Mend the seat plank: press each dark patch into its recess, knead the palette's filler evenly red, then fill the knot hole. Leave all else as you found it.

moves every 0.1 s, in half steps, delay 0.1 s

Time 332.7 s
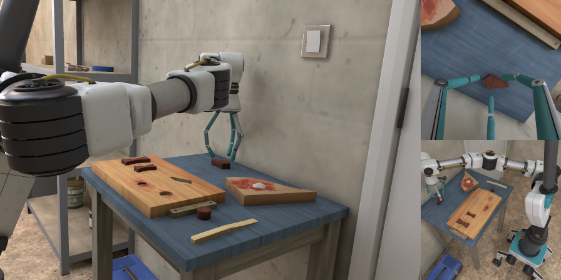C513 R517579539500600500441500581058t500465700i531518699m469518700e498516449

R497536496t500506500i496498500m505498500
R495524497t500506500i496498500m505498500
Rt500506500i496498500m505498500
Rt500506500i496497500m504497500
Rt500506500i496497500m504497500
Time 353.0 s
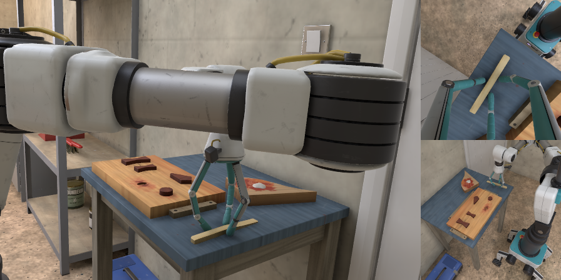C513 R512587424503600496435505576037t500480700i524514699m477514699e533513338

Rt500513499i505501502m499500500
Rt500511498
Rt500514497i506501501
Rt500516495i507501501m499497500
Rt500518494m498494500
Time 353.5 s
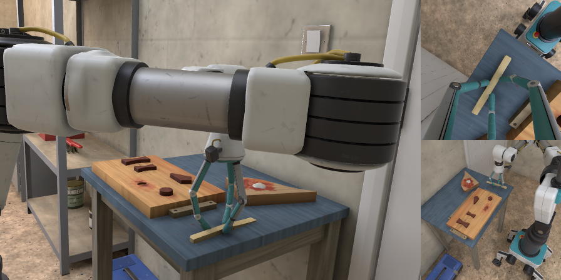C513 R512587424503600496435505576032t500491700i525515700m477517699e533513338

Rt500520492i506498500m497489500
Rt500519492i505495500m497485499
Ri505491500m499484499
hold
hold
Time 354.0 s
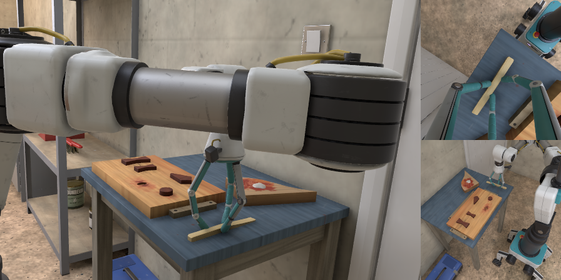C513 R512587424503600496435505576032t500495699i527519700m476518699e533513338

R497478501
R496450503
R499412517498502499500
R497392539496502503500e507442541
R500412586494504513500e516452594
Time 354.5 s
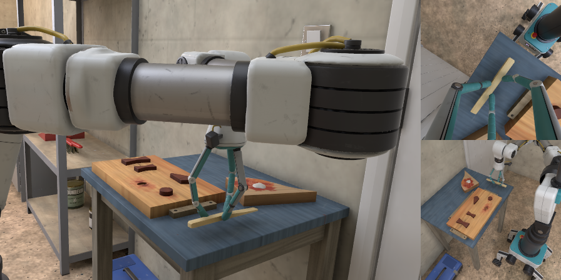C513 R512578425504600496436505576034t500495699i529519700m475517700e533510339

R502448629490508522500e520468633
R503482654487510527500
R503496654488510525500
R501498626493508521500
R500498590496506514500
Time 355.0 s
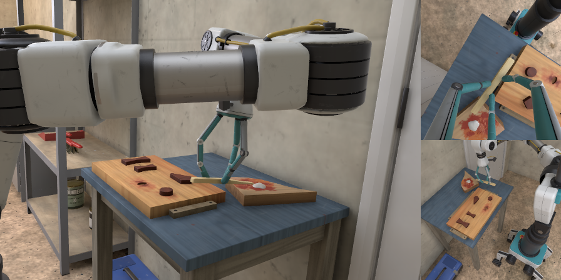C513 R511569452487598488440502580034t500495699i529519700m475517700e536503367

R499498550
hold
hold
hold
hold
